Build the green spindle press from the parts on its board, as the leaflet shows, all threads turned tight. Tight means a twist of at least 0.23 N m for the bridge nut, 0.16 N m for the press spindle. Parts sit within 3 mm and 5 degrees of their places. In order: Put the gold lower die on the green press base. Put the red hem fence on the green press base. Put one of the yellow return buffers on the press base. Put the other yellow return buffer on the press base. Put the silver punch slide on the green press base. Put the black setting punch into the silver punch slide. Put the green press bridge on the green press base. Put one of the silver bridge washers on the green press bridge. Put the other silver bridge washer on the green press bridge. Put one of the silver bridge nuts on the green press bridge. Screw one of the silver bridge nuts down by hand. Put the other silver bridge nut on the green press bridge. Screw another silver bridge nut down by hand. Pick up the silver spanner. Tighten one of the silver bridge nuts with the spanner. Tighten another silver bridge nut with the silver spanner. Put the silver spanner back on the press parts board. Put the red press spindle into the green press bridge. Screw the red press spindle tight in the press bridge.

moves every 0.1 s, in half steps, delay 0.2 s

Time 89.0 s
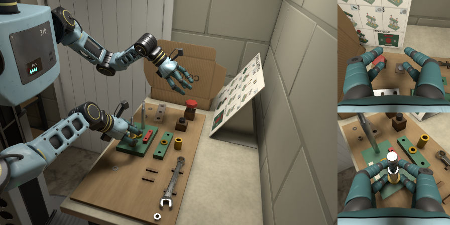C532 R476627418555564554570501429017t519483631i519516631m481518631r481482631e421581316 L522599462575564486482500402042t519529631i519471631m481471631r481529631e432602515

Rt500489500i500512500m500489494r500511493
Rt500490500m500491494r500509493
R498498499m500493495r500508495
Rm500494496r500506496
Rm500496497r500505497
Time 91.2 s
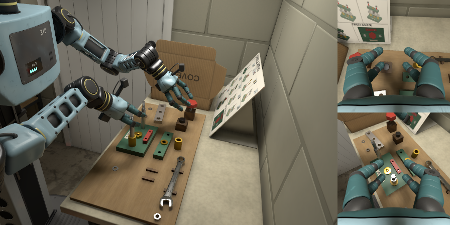C532 R476606418555564554570501428040t519472631i519528631m481528631r481472631e425571314 L521610443569570482475500403042t519529631i519471631m481471631r481529631e440598510

R536490385500482500500 L490546428502510508500e527480462
R544520365499480498500
R549546353499478498500 L495508487
R551562355499478498500
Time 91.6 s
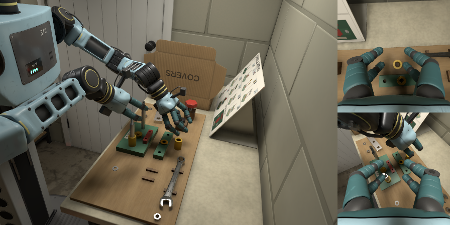C532 R479597408551565557574501433040t519472631i519528631m481528631r481472631e418563308 L519621422561576479467500406042t519529631i519471631m481471631r481529631e448594500

R544568375499482498500
R533564405501486498500
R518546442 L499500502
hold
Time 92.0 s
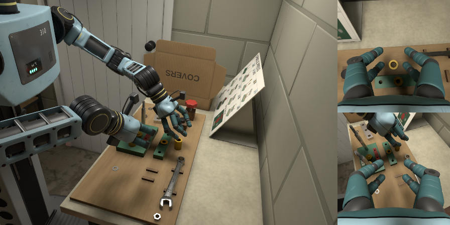C532 R487606386544564562581501442040t519472631i519528631m481528631r481472631e405560302 L518622420561576478466500406042t519529631i519471631m481471631r481529631e449593499

hold
hold
hold
hold
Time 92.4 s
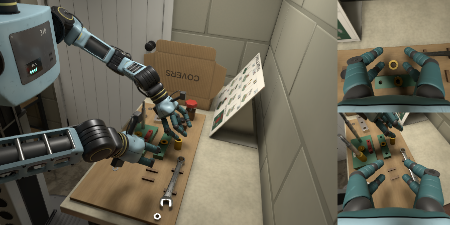C532 R489612378543564564583500445040t519472631i519528631m481528631r481472631e403561301 L518622420561576478466500406042t519529631i519471631m481471631r481529631e449593499

hold
R499498502
L499498502
L499498504
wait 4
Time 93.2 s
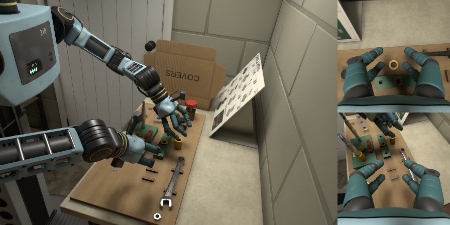C532 R489612378543564564583500445040t519472631i519528631m481528631r481472631e403561301 L518622421561576478466500406042t519529631i519471631m481471631r481529631e449593499

Rt500494501i500505501m500506501r500494501
Rt500482503i500518503m500518503r500482503
Rt500470502i500530502m500528502r500470502
Rt500470499i500532499m500531499r500471500
Rt500479497i500523497m500524497r500477497
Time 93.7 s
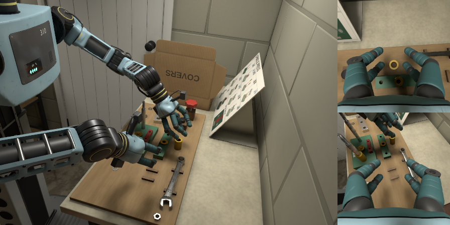C532 R489612378543564564583500445061t519460634i519538634m481538633r481462633e403561301 L518622421561576478466500406042t519529631i519471631m481471631r481529631e449593499

Rt500490497
hold
hold
L500510500t500499500i500501500m500501500r500499500
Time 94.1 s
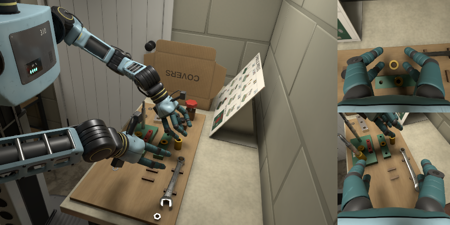C532 R489612378543564564583500445112t519435631i519565632m481565631r481436632e403561301 L518622421561576478466500406042t519529631i519471631m481471631r481529631e449593499

L500522500t500495499i500507499m500507499r500493499
L500538500t500499500i500501500m500501500r500499500
L500548500t500495499i500508499m500508499r500492499
L498548501t500501500i500499500m500499500r500502500
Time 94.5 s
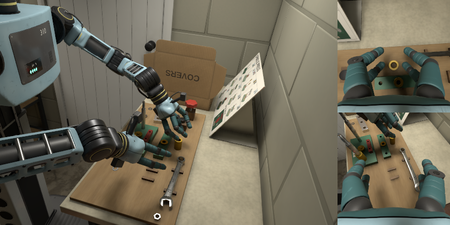C532 R489612378543564564583500445112t519434631i519566631m481566631r481435631e403561301 L519624420561576478466500406037t519527631i519474631m481474631r481526631e449593499

L499542502
L497528503
L497516503
hold
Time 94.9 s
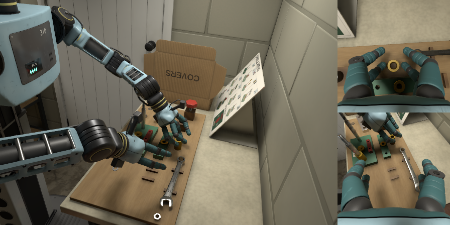C532 R489612378543564564583500445112t519434631i519566631m481566631r481434631e403561301 L519631420561576478466500406036t519527631i519474631m481474631r481526631e447595499

hold
hold
Rt500506500i500494500m500494500r500506500 Lt500495500i500505500m500505500r500495500
Rt500512500i500488500m500488500r500512500 Lt500498500i500503500m500503500r500497500
Rt500512500m500488500r500512500 Lt500491497i500515496m500515496r500485496
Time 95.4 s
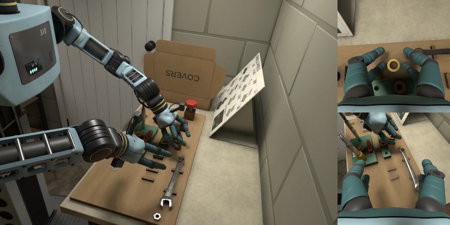C532 R489612378543564564583500445112t519434631i519566631m481566631r481435631e403561301 L519633420561576478466500406037t519527631i519474631m481474631r481527631e447596499

Rt500511500i500490500m500489500r500511500 Lt500496500i500504500m500504500r500496500
Rt500511499i500490499m500489499r500511499 Lt500497501i500503501m500503501r500497501
Rt500512494i500490499m500489496r500511496 Lt500499502i500500502m500496502r500504502
Rt500512488i500490494m500488491r500511491 Lt500497501m500497501r500503501
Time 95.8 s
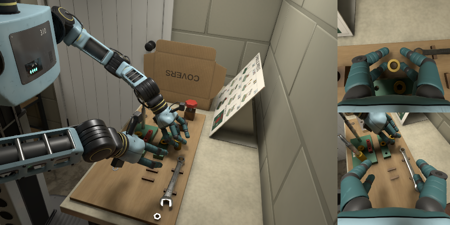C532 R489612378543564564583500445090t519448631i519554632m481554631r481447631e403561301 L519633420561576478466500406021t519520629i519483629m481481630r481520630e447596499

Rt500516483i500488487m500483483r500517483 Lt500493498i500512496m500513496r500487496
Rt500513486i500484483m500485484r500515484 Lt500483493i500525488m500529488r500471488
Rt500510490i500486485m500488487r500512487 Lt500500501i500499500m500499500r500501500
Rt500507495i500490489m500491492r500508492 Lt500499500i500501500m500508497r500491497
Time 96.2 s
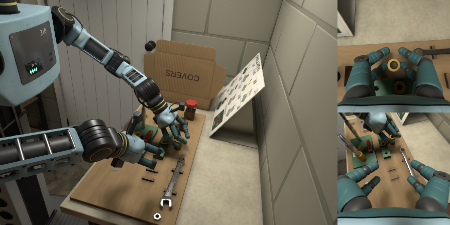C532 R489612378543564564583500445055t519468617i519539624m481535620r481465620e403561301 L519633420561576478466500406011t519515630i519488629m481481631r481519631e447596499

Rt500502498i500492493m500497497r500502497 Lt500508503i500487505m500501500r500498500
Rt500503498i500498497m500498497r500502497 Lr500497500
Ri500498498m500498498r500503498 Lm500503501r500496501
Rt500501499i500498499m500498499r500502499
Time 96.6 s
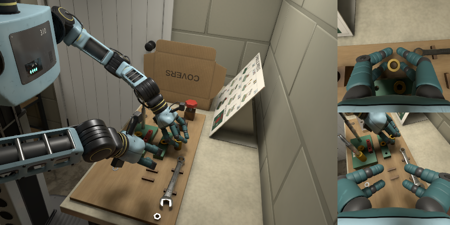C532 R489612378543564564583500445034t519475610i519525611m481525611r481474611e403561301 L519633420561576478466500406010t519514630i519488629m481481631r481520631e447596499

Rt500504497i500492495m500492496r500508496 Lm500505500r500495500
Rt500500501i500499499m500499500r500501500 Lr500495499
Rt500499501 Lm500506499
Lr500494498
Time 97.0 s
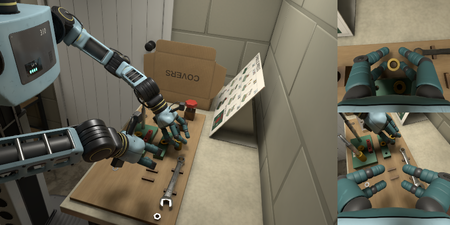C532 R489612378543564564583500445026t519479608i519521608m481521608r481479608e403561301 L519633420561576478466500406018t519517631i519483631m481480632r481519632e447596499

Ri500501501 Lm500506498
Lr500493498
Lm500507497
L499498502r500493497
L499486502m500508497r500492497
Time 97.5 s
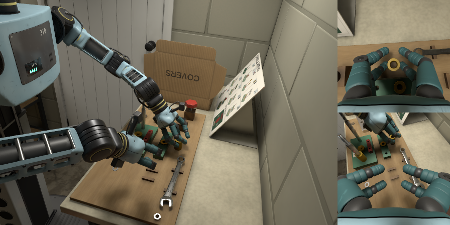C532 R489612378543564564583500445030t519477609i519523609m481523609r481477609e403561301 L519633420561577478466500406018t519517631i519483631m481481632r481519632e447596499

L497470503
L488442509500502500500
L473418517m500509497r500491497
L450398531500504500500
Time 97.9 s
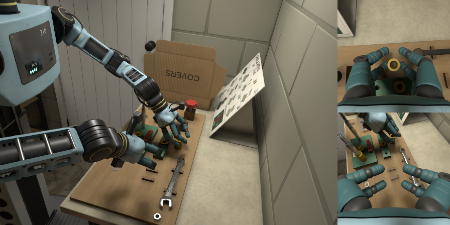C532 R489612378543564564583500445030t519477609i519523609m481523609r481477609e403561301 L519631420561576478466500406018t519517631i519483631m481481631r481519632e447595499

L431386545500506500500
L415380553500506500500r500490496e495476559
L406380559501506502500m500510497e493474560
L404388560501506502500e490474556
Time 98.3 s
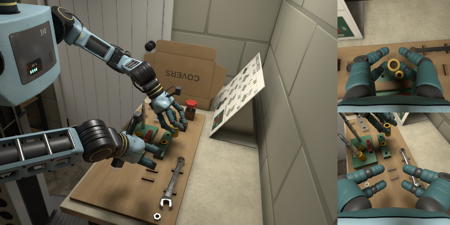C532 R489612378543564564583500445030t519477609i519523609m481523609r481477609e403561301 L513618424560576477464500407018t519517631i519483631m481481631r481519632e448592505

L403398562502508501500r500490496e488472557
L404420560502508501500m500511496r500489496
L406444559502508501500
L420478550
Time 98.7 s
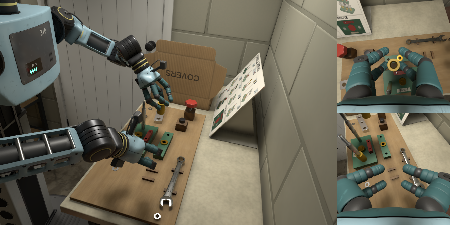C532 R489612378543564564583500445030t519477609i519523609m481523609r481477609e403561301 L499600433559576474461499408018t519517631i519483631m481481631r481519631e446588514

L440504538500504500500m500512496
L461514525r500488496
hold
Lm500513496
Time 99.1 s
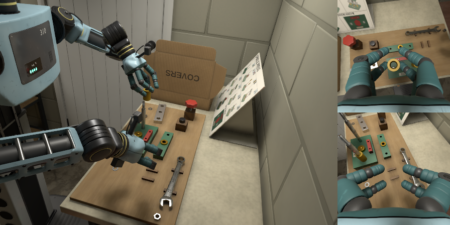C532 R489612378543564564583500445030t519477609i519523609m481523609r481477609e403561301 L487593440558576473458500409018t519517631i519483631m481481631r481519631e442586523

Lr500487496
hold
hold
L500502500502500501500m500514496r500486496
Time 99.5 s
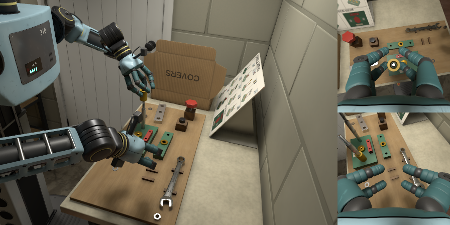C532 R489612378543564564583500445030t519477609i519523609m481523609r481477609e403561301 L484595442558576472457500410018t519517631i519483631m481481631r481519631e440586525

L501504498
L501508498
L500512500r500485496
L498514501m500515495
L499516502r500485495
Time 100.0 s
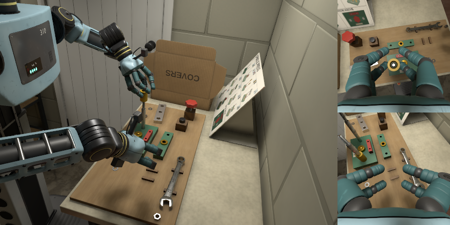C532 R489612378543564564583500445030t519477609i519523609m481523609r481477609e403561301 L484596442558577473457500410018t519517631i519483631m481482632r481519632e440586524

L499518502
L499522502r500484494
L498526501m500516494
L496528501
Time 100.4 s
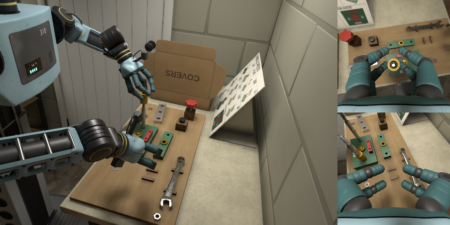C532 R489612378543564564583500445030t519477609i519523609m481523609r481477609e403561301 L484598442558577473457501410018t519517631i519483631m481482632r481519632e439587525

L496522501
Lr500483493
Lm500517493
hold
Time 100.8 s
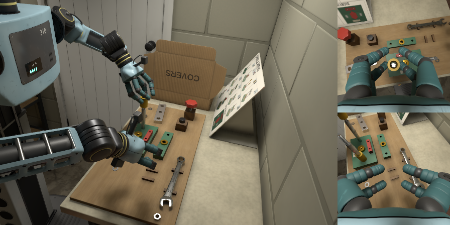C532 R489612378543564564583500445030t519477609i519523609m481523609r481477609e403561301 L484602442558577473457501410018t519517631i519483631m481482632r481518632e437588526

Lr500483493
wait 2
L499502502501500502500m500518492r500482492
L499504502499500502500
L499508502
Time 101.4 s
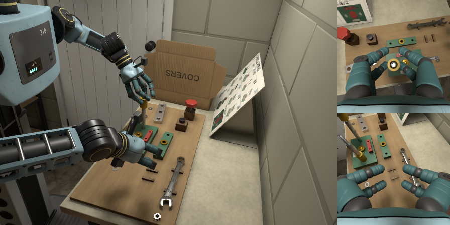C532 R489612378543564564583500445030t519477609i519523609m481523609r481477609e403561301 L484603442558577473457501410018t519517631i519483631m481482632r481518632e437588526

L499512502
L498514501
L498514501m500519493r500481492
L498518501
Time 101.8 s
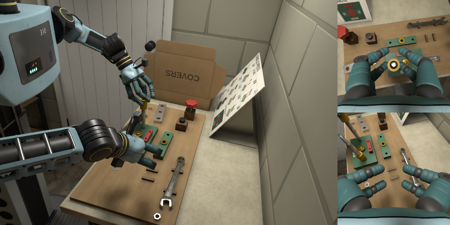C532 R489612378543564564583500445030t519477609i519523609m481523609r481477609e403561301 L484605442557578473457500410018t519517631i519483631m481482631r481518631e437588527

L498524501
L498534501
L498544501m500520492
L497556503r500480492
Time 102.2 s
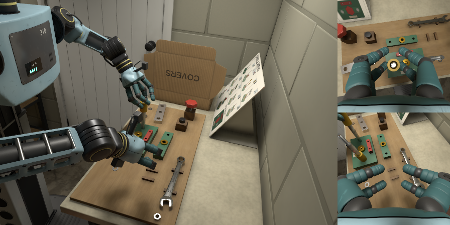C532 R489612378543564564583500445030t519477609i519523609m481523609r481477609e403561301 L484608442557578473457500410018t519517631i519483631m481482631r481518631e435589527

L497566503
L497570503
L496570501m500521492
L499560502
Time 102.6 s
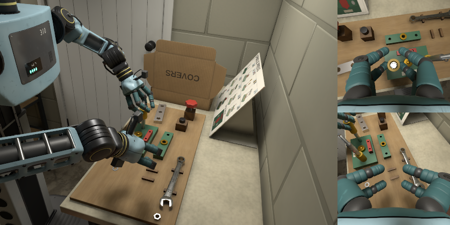C532 R489612378543564564583500445030t519477609i519523609m481523609r481477609e403561301 L484617442557578473457500410018t519517631i519483631m481482631r481518631e432591528

L496546501
L499532502r500479491
L498520501
Lm500522491
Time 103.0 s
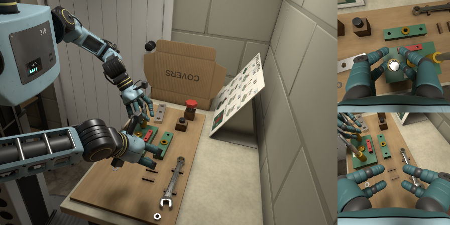C532 R489612378543564564583500445030t519477609i519523609m481523609r481477609e403561301 L484626442557578473457500410018t519517631i519483631m481482631r481518631e429593529

hold
hold
Lr500478491
hold
Lm500523491
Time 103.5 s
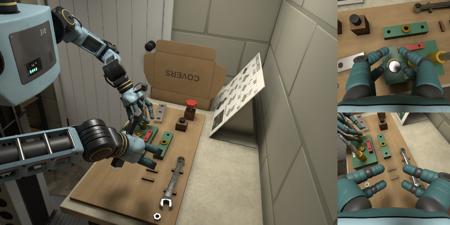C532 R489612378543564564583500445030t519477609i519523609m481523609r481477609e403561301 L484628442557578473457500410018t519517631i519483631m481482631r481518631e428593529

Lt500506500i500493500m500516493r500484492
Lt500514500i500486500m500507495r500494495
Lm500504495r500496495
Li500491500m500502496r500498496
Lm500500498r500500498
Lm500498499r500502499
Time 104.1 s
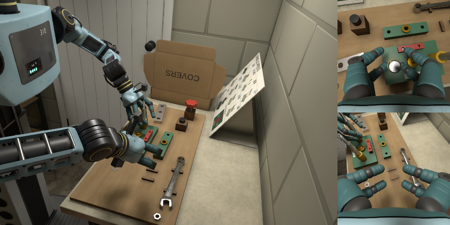C532 R489612378543564564583500445030t519477609i519523609m481523609r481477609e403561301 L484628442557578473457500410043t519530631i519471631m481481629r481519629e429593529

Lm500496500r500504500
Lm500494501r500505501
Lm500491503r500508503
Lm500492503r500508503
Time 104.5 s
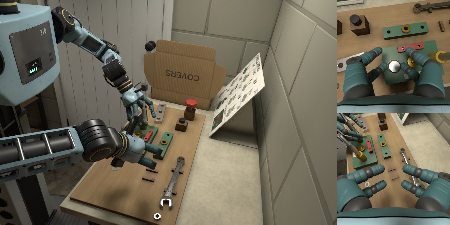C532 R489612378543564564583500445030t519477609i519523609m481523609r481477609e403561301 L484628442557578473457500410046t519531631i519469631m481478628r481522628e428593529

Lm500494502
Lr500504501
L498496501
L498484501
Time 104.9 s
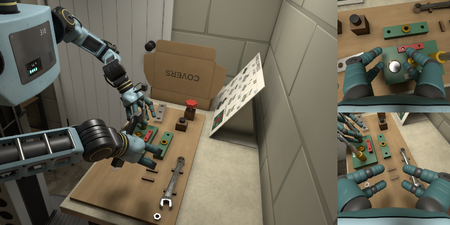C532 R489612378543564564583500445030t519477609i519523609m481523609r481477609e403561301 L484628442557578473457500410046t519531631i519469631m481470631r481530631e428593529

L498468501
L499438502
L499410502
L498390501
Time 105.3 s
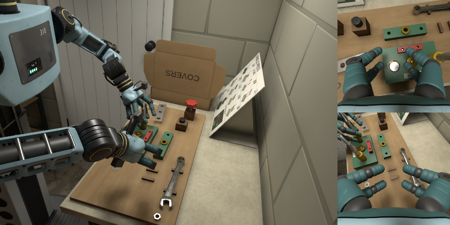C532 R489612378543564564583500445030t519477609i519523609m481523609r481477609e403561301 L484625442557578473457500410046t519531631i519469631m481469631r481531631e429593529

L498380501500502500500
L502378508507508502500e549468481
L507382519517518504500e553458482
L513404536532534510500e549448489
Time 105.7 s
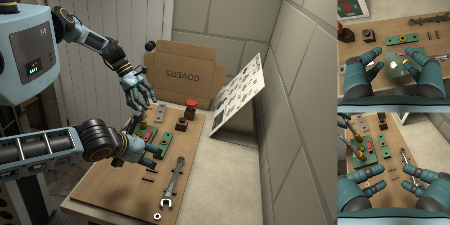C532 R489612378543564564583500445030t519477609i519523609m481523609r481477609e403561301 L484609442557578472457500410046t519531631i519469631m481469631r481531631e434589528

L521434550543548514500
L526480559550560518500
L527520565551568522500
L528558567550572524500
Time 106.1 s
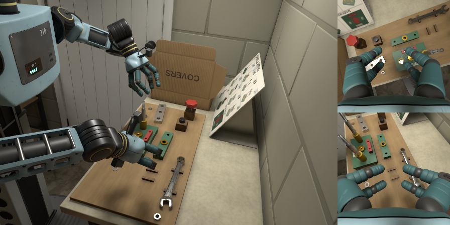C532 R489612378543564564583500445030t519477609i519523609m481523609r481477609e403561301 L486596446550583476445509417047t519531631i519469631m481469631r481531631e441582526

L528584569546574525500
L530600569542576528500
L530610569539576529500
L530610569533578531500
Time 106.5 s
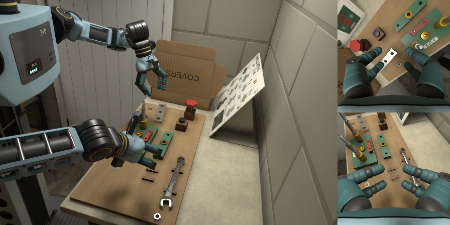C532 R489612378543564564583500445030t519477609i519523609m481523609r481477609e403561301 L491604457529595486414519453047t519531631i519469631m481469631r481531631e442577529

L527608565529576532500
L523596556522564527500
L515580544516550521500
L509554527509530512500
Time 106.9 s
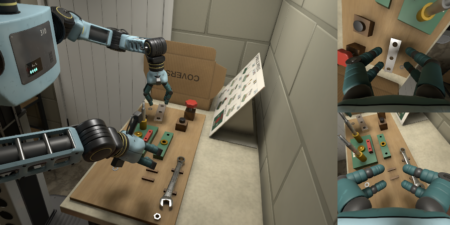C532 R489612378543564564583500445030t519477609i519523609m481523609r481477609e403561301 L495621468508600496400507494047t519531631i519469631m481469631r481531631e442577529

hold
L499510504502506501500
hold
hold
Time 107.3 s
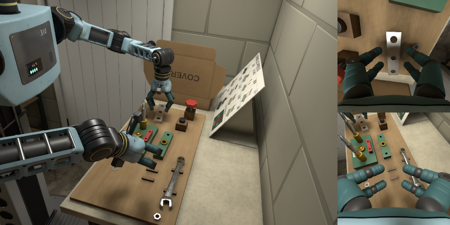C532 R489612378543564564583500445030t519477609i519523609m481523609r481477609e403561301 L497630472500600500401500511047t519531631i519469631m481469631r481531631e443579527

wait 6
L500508500t500498500i500503500m500504500r500496500
L499520498498500501500t500494499i500510499m500510499r500490499
L499536498t500497500i500504500m500504500r500496500
L498546499t500501500i500499500m500498500r500501500
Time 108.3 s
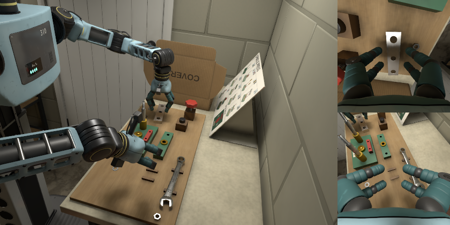C532 R489612378543564564583500445030t519477609i519523609m481523609r481477609e403561301 L497630472500600500401500512046t519531631i519469631m481470631r481531631e443579527

L498548501
L498542501t500502500
Lr500502500
L498514501
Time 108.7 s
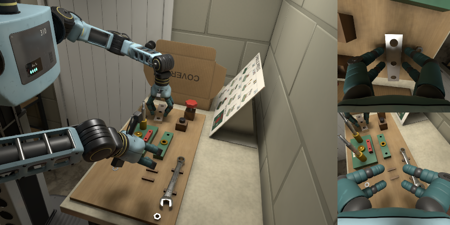C532 R489612378543564564583500445030t519477609i519523609m481523609r481477609e403561301 L497636472499600500401499512041t519529631i519472631m481472631r481528631e443581526

hold
hold
hold
Lt500495500i500504500m500505500r500495500
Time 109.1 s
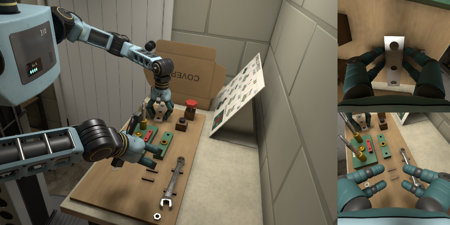C532 R489612378543564564583500445030t519477609i519523609m481523609r481477609e403561301 L497640472499600500401499512043t519530631i519471631m481471631r481529631e442582525

hold
Li500504500
Lt500495500i500504500m500505500r500495500
Li500504500m500505500r500495500
Lt500499500i500501500m500501500r500499500
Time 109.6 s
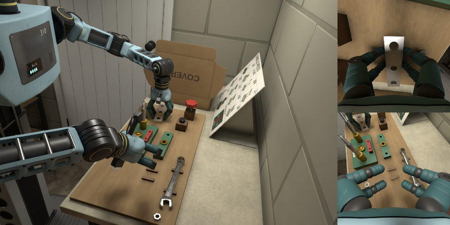C532 R489612378543564564583500445030t519477609i519523609m481523609r481477609e403561301 L497640472500600500401500512034t519525631i519475631m481475631r481525631e442582525

Lt500493498i500513496m500513496r500487496
Lt500485494i500525490m500525490r500475490
Lt500479492i500532486m500533485r500468485
Lm500531486r500469486
Lt500481493m500531486
hold
L499496502
L499484502
L498468501
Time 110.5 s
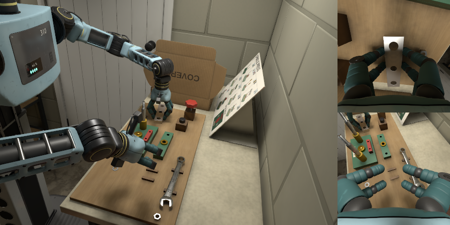C532 R489612378543564564583500445030t519477609i519523609m481523609r481477609e403561301 L497640472500600500401500512030t519523630i519477630m481477631r481523630e442582525

L498436501
L498410501
L498388501e513472503
L496378499
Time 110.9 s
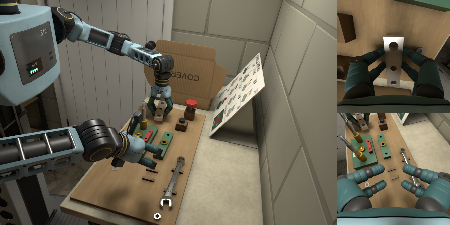C532 R489612378543564564583500445030t519477609i519523609m481523609r481477609e403561301 L497636472499600499401500512030t519523630i519477630m481477631r481523631e442581526

L490376484500502500500e523460494
L483376465500504500500e534442487
L470376433500506500500e544422478
L457378404502508499500e554406461
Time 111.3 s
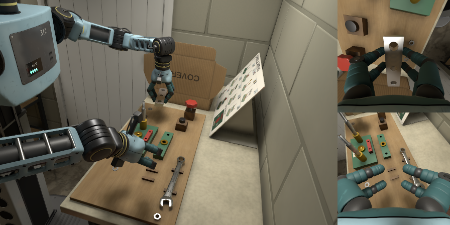C532 R489612378543564564583500445030t519477609i519523609m481523609r481477609e403561301 L497619472500600499401500512030t519523630i519477630m481477631r481523631e445576527

L447396384502510499500e555402451
L441420375502512499500e555410432
L440456371501512502500e549430425
L439486369501512502500
